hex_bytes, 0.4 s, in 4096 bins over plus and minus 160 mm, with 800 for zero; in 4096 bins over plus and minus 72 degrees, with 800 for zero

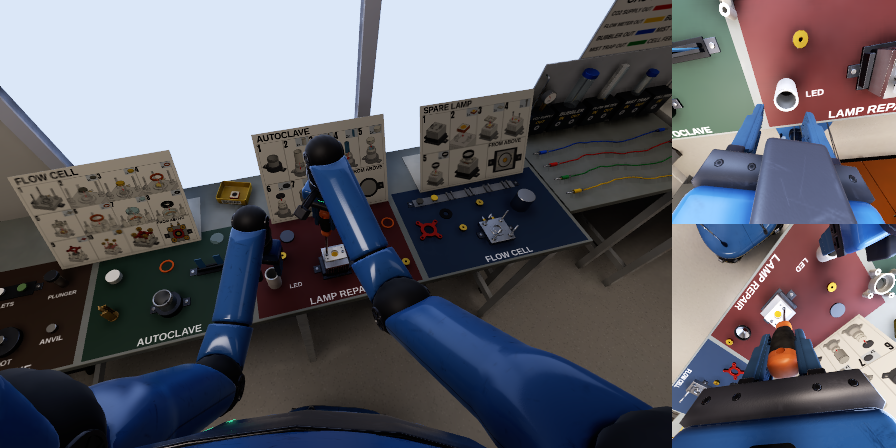R -24 663 471, 0 100 0, -93 0 36, 31. L -187 798 405, -1 100 0, 99 1 -10, 56. Base. Camera 910, 0 82 57, 100 0 0

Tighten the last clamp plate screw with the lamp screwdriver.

80682A80080580024EFF5800800800800800800689800800800
